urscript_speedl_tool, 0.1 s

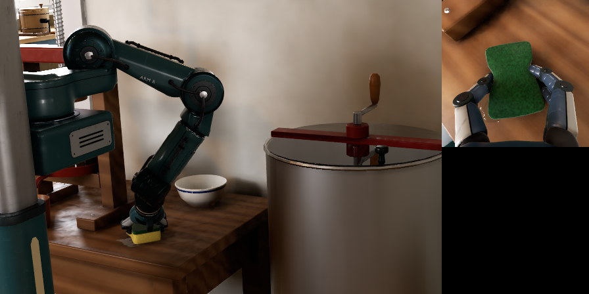R -213 604 1654, -19 67 72, 97 0 25, 44, tips 0 -34 122, 10 25 123, -10 26 123. Camera 626, -1 24 97, 100 5 0

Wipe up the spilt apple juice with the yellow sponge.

speedl(in_tool([-0.022, -0.129, -0.027, 0.00, 0.00, 0.00]), a=5)
rq_move(187)
set_thumb([0.000, -0.023, 0.006])
set_index([0.000, 0.000, 0.000])
set_middle([0.000, 0.015, 0.008])
